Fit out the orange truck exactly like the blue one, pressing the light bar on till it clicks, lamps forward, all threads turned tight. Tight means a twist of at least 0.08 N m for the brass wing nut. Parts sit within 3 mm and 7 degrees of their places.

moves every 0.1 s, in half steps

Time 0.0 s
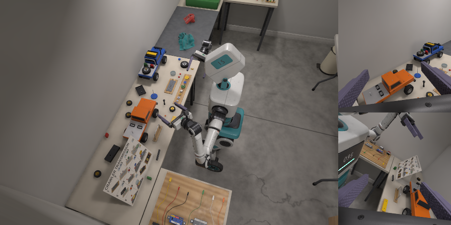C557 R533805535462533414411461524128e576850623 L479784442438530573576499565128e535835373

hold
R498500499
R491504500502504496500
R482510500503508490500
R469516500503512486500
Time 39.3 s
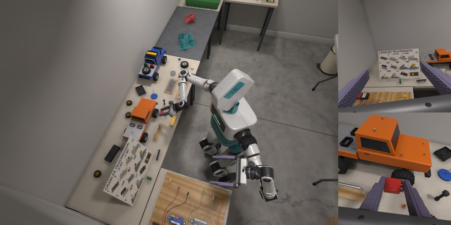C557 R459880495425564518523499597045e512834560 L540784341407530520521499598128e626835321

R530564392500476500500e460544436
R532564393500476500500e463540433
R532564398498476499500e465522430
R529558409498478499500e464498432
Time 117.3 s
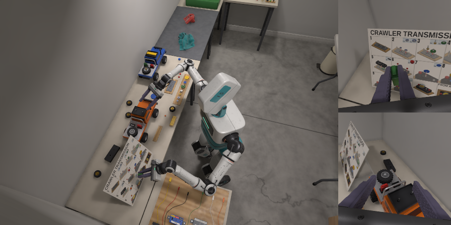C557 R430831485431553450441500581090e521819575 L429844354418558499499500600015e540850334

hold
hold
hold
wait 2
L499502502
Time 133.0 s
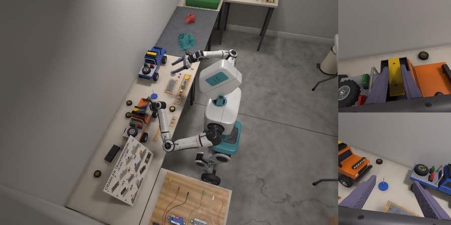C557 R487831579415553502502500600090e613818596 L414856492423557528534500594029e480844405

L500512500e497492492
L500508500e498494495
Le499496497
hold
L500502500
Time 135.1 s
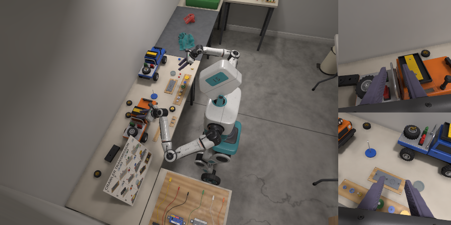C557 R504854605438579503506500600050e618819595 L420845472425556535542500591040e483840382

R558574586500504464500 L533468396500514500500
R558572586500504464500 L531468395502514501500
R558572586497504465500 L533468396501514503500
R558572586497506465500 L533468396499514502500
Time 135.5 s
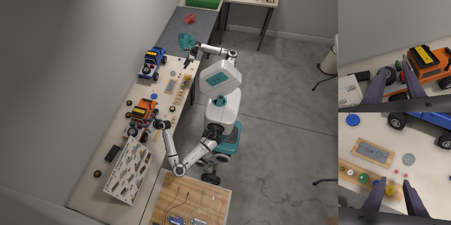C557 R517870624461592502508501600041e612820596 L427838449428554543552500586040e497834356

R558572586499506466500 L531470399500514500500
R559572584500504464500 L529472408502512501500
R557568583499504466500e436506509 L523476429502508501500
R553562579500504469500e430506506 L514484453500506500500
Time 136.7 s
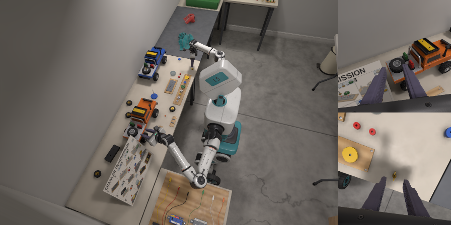C557 R537894652500600500513500599041e590823598 L435831427432553551560500580040e523819336

R500516500
R500532500500502500500
R500544500
R498546499
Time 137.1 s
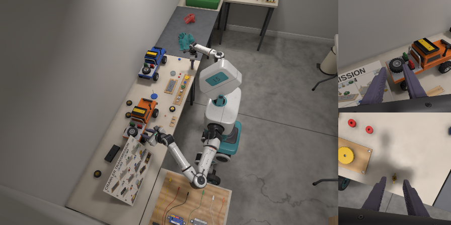C557 R537901652500600500514500599041e589825598 L435831427432553551560500580040e523819336

R500540500
R500534500
R500530500
R500524500
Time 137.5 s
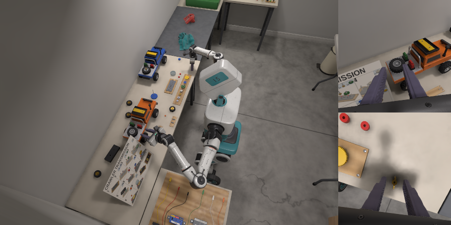C557 R537908652500600500514500599041e588827598 L435831427432553551560500580040e523819336

R500514500
hold
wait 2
R500500500500500500460
hold
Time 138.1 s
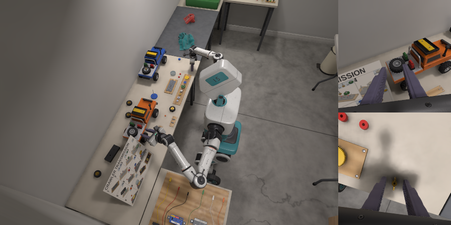C557 R537910652500600500514500599041e588828598 L435831427432553551560500580040e523819336

hold
hold
hold
hold
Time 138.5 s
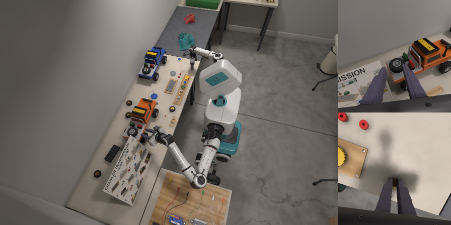C557 R537910652500600500514500599012e588828598 L435831427432553551560500580040e523819336

R498492499
R496478498500498500500
R489464486500488500500
R478454467500470500500
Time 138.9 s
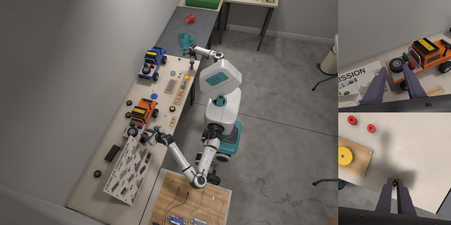C557 R535904649500600500506500600012e589826598 L435831427432553551560500580040e523819336

R465444449500456500500
R455438438498446499500
R453434433498440499500
R452434430500438500500
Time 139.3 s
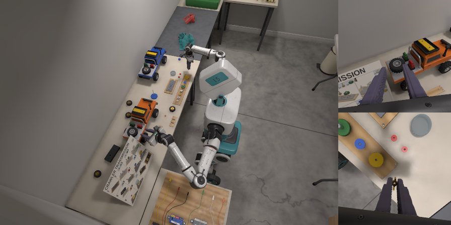C557 R525890636499600501464499593012e591823598 L434831427432553551560500580040e523819336

R452434430500438500500
R449434431498438499500
R449434431498440499500
R452436430498440499500e462476495
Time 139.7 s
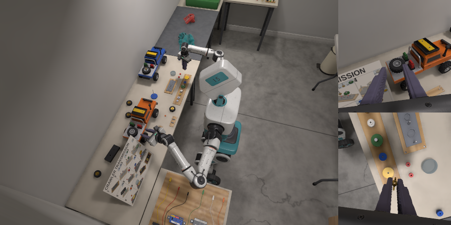C557 R515877622499600500430499571012e586820598 L435831427432553551560500580040e523819336

R452436430498440499500
R449434431500440500500
R449434431500438500500
R452434430500438500500
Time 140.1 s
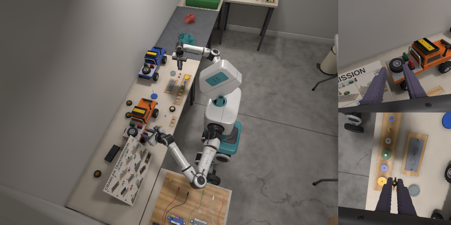C557 R503860605499600500403499525012e576814596 L435831427432553551560500580040e523820336

R451436432500440500500
R452438434498442499500e449456477
R459448442498450499500e456448476
R471460459500466500500e474460481
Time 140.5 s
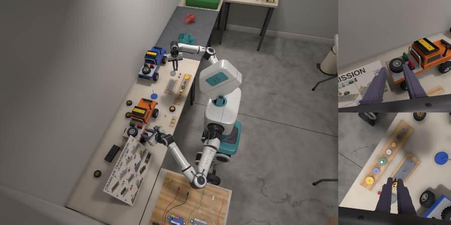C557 R494849592500600500401500488012e565806592 L434831427432553551560500580040e523819336

R484478479500480500500
R495492493499492502500
hold
hold
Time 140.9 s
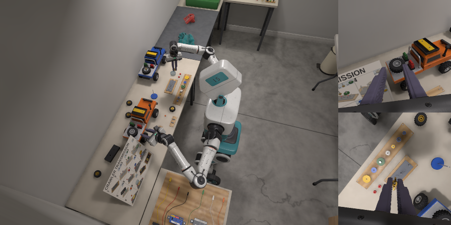C557 R492846590500600500402499479012e563803590 L435831427432553551560500580040e523820336

R498500499
B500500503
R500500500 B502500510
B505500520
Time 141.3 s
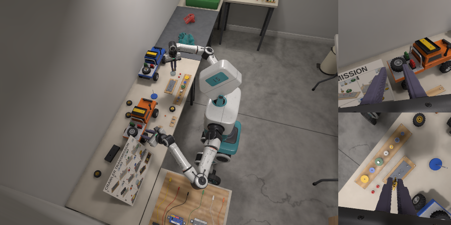C557 R489846588499600499403499477012e561803590 L435831424431553549558500581040e524820335

R498500499 B508500531
L499502497 B510500541
R498500499501498498500 B512501549
R498500499 L501500498 B514501557
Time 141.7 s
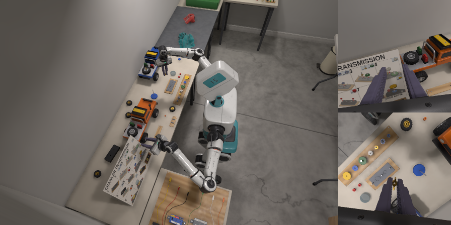C557 R468846575500600499407500463012e541803587 L437831405425553540547500588040e536819330

B516501564
L499500497 B517501570
R501500498 L501500498 B518501574
B518501576
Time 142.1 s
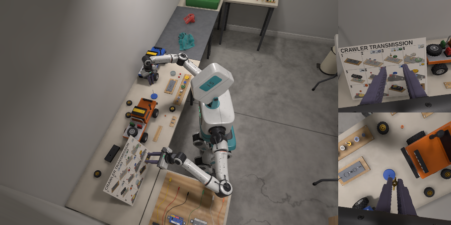C557 R438846548501600500417500444012e508803576 L445831375418553522526500596040e558819324

B519501577
B519502577
R498500499499500502500 B518502576
B517501572
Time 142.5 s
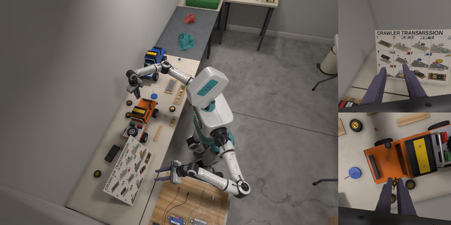C557 R413846512500600500433500426012e474803556 L461831346415553503503500600040e583819323

B516501567
R501500503 B515501561
B513501554
L500500500 B511500545
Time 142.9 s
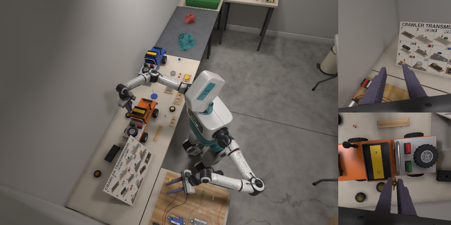C557 R400846481500600500447500415012e451803535 L477831327416553487485500599040e603819326

B509500536
R498500504 B507500526
L497500501 B504500516
R501500503500502500500
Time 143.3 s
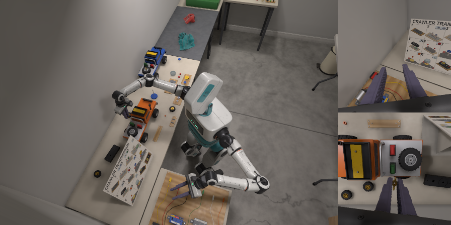C557 R397846469500600500453500411012e442803524 L484831320417553481478500598040e611819329

L499498502
R501500503
hold
hold
hold
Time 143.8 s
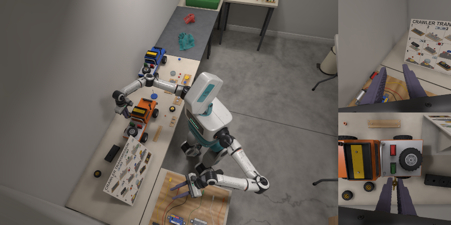C557 R397846470500600500453500412012e442803525 L484831320417553481478500598040e610820329

R501502498500498500500
R504514487500490500500
R508532470500478500500
R513554451500464500500
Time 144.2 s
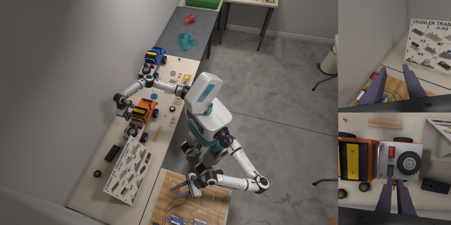C557 R398851465500600500464500407012e442805523 L484831321417553481478500598040e610820329

R517568437500454500500
R519570438500454500500
R516564448500460500500
R509548467498474499500
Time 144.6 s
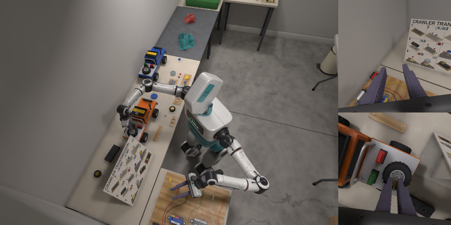C557 R402866453501600500495500400012e439810517 L484831320417553481478500598040e610820329

R503532484498490499500
R502516496
hold
R500500500500500500500
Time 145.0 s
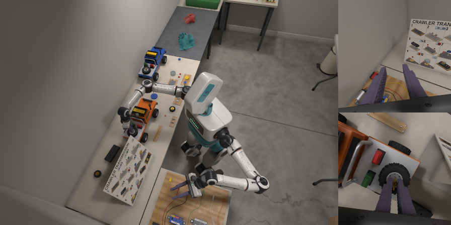C557 R402869452501600500497500400012e439812517 L484831321417553481478500598040e610820329

hold
hold
hold
R500504500
R500508500
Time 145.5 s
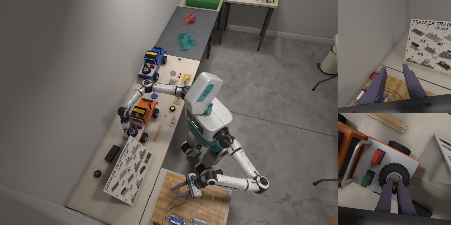C557 R402869452501600500498500400012e439812516 L484831321417553481478500598040e610820329

R500510500
R500510500
R500510500
hold
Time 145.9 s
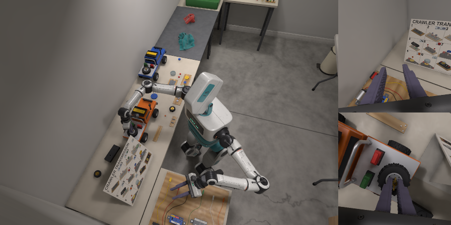C557 R402870452501600500497500400012e439813517 L484831321417553481478500598040e610820329

R500500500
hold
R500500500
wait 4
R500498500
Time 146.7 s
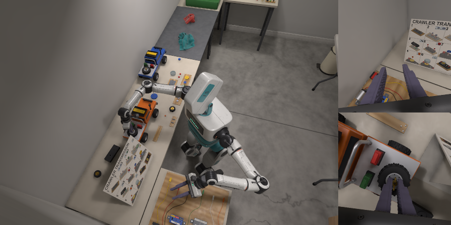C557 R402871452501600500497500400012e439813517 L484831320417553481478500598040e610820329

R500494500
hold
R502498501
R501502503
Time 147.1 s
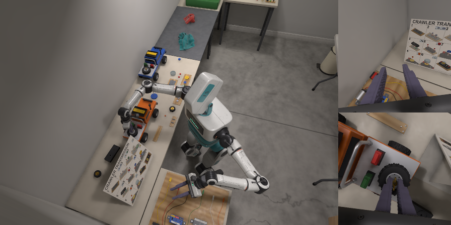C557 R402870452501600500498500400012e439813517 L484831320417553481478500598040e610820329

R499506502
R500508500
R500508500
R500508500
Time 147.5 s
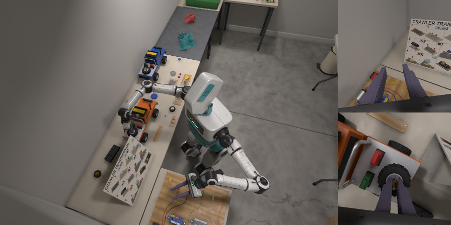C557 R402871452501600500498500400012e439813517 L484831320417553481478500598040e610820329

hold
hold
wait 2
R499502502500522500500
R499502502500560500500
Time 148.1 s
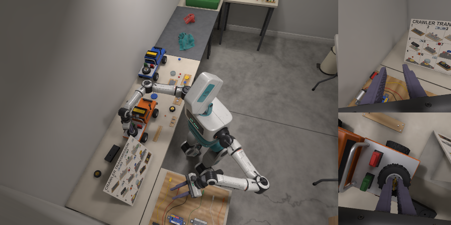C557 R402871452501600500484500401012e439813517 L484831320417553481478500598040e610820329

R499504502500584500500
R499504502500592500500
R499504502500594500500
R499504502500594500500
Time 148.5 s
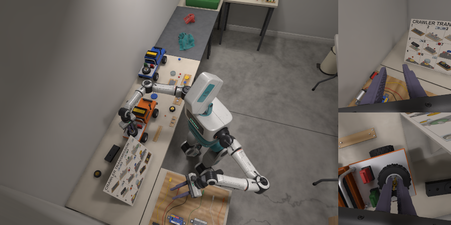C557 R402871452500600499424500435012e439813517 L484831320417553481478500598040e610820329

R499502502500592500500
R499504502500592500500
R499504502500594500500
R499504502500594500500
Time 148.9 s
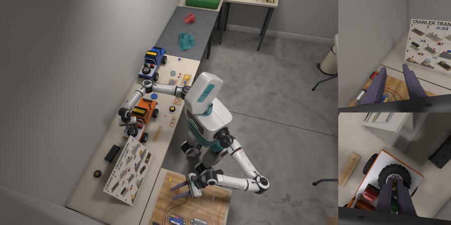C557 R402871452500600499400500500012e439814517 L484831320417553481478500598040e610820329

R499502502500594500500
R499504502500594500500
R499504502500592500500
R499504502500592500500
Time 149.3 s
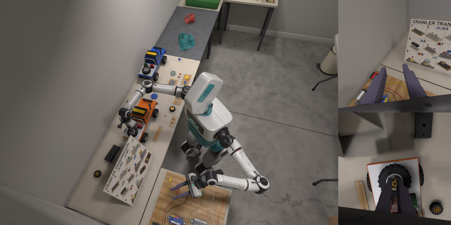C557 R402871452499600500424500565012e439814517 L484831320417553481478500598040e610820329

R499504502500594500500
R499504502500594500500
R499504502500594500500
R499504502500594500500
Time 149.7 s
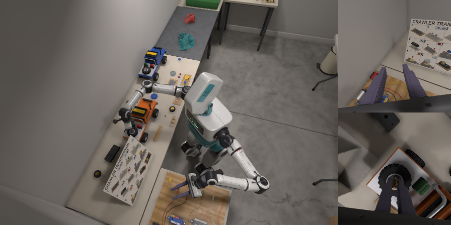C557 R402871452499600500486500599012e439814517 L484831320417553481478500598040e610820329

R499502502500592500500
R501504503500592500500
R501504503500594500500
R499504502500594500500
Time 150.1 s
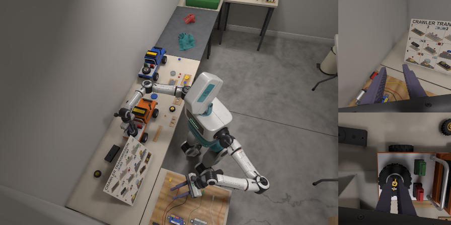C557 R402871452499600500554500584012e439814517 L484831320417553481478500598040e610820329

R499504502501592498500
R499504502501592498500
R499504502500594500500
R499504502500594500500
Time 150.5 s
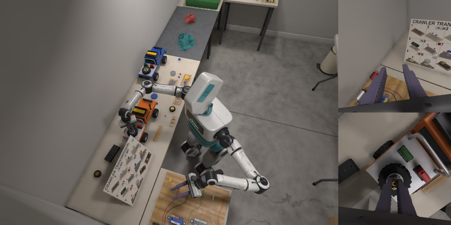C557 R402871452500600500593500537012e439814517 L484831320417553481478500598040e610820329

R499502502500584500500
R499502502500550500500
hold
R499502502500502500500
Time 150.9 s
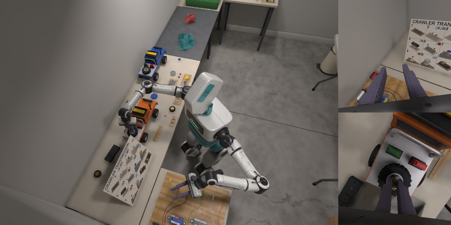C557 R402871452500600500600500498012e439814517 L484831320417553481478500598040e610820329

hold
R499502502500500500526
R499502502500496500500
R499502502500482500500
R499502502500440500500
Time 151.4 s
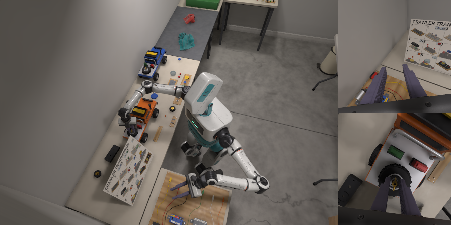C557 R402872452500600500600500509033e439814517 L484831320417553481478500598040e610820329

R500502500500400500500
R501500498500386500500
R500498496500384500500
R499498497500384500500
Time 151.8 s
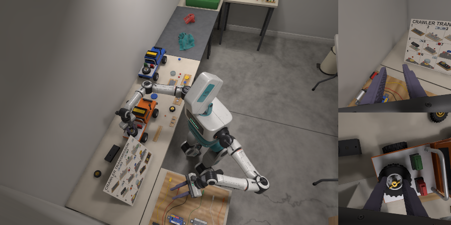C557 R402872452500600500567500575038e439815517 L484831321417553481478500598040e610820329

R500500500500384500500e500494500
R500500500500384500500
R500500500500384500500
R500502500500384500500
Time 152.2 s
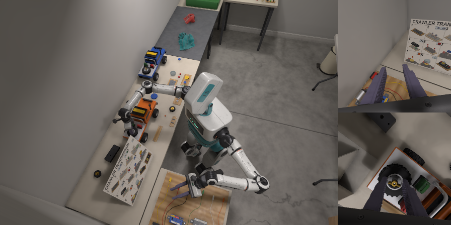C557 R402872452500600500473500596038e439815517 L484831320417553481478500598040e610819329

R500500500500384500500
R500498500500384500500
R500500500500384500462
R500500500500384500500
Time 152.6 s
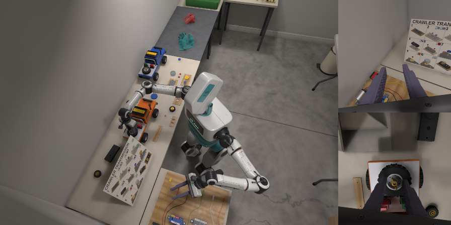C557 R402872452500600500408500540038e439815517 L484831320417553481478500598040e610819329

R500500500500406500500
R500500500500492500500
R500500500500578500500e500494500
R498500499500612500500
